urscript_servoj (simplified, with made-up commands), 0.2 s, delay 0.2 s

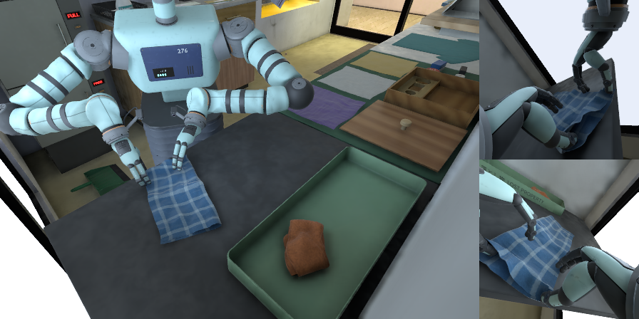R joints 54 61 -43 135 66 -88 97, 474 -118 795, -1 24 -97, 98 19 3, 48, tips 13 9 105, 17 69 105, 4 69 105. L joints 82 42 -84 135 33 -101 137, 456 -22 805, 33 -34 -88, -89 19 -41, 49, tips 13 -8 104, 18 -69 105, 4 -70 105. Torso joints 127. Base. Camera 1064 33 1310, -75 15 -65, 21 98 -1
right: servoj([0.9377, 1.0625, -0.7470, 2.3526, 1.1481, -1.5296, 1.6941])
right: rq_move(104)
right: set_thumb([0.013, 0.009, 0.105])
right: set_index([0.017, 0.069, 0.105])
right: set_middle([0.004, 0.069, 0.105])
left: servoj([1.4262, 0.7392, -1.4576, 2.3479, 0.5827, -1.7621, 2.3939])
left: rq_move(101)
left: set_thumb([0.013, -0.008, 0.104])
left: set_index([0.018, -0.069, 0.105])
left: set_middle([0.004, -0.070, 0.105])
set_torso([0.127])
set_base([0.000, 0.000, 0.0000])

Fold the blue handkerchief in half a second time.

right: servoj([0.9452, 1.0855, -0.7270, 2.3812, 1.1799, -1.5352, 1.7130])
right: set_index([0.018, 0.069, 0.105])
left: servoj([1.4361, 0.7337, -1.4166, 2.3782, 0.6806, -1.8018, 2.4032])
left: rq_move(103)
left: set_thumb([0.013, -0.009, 0.105])
set_base([0.000, 0.000, -0.0001])
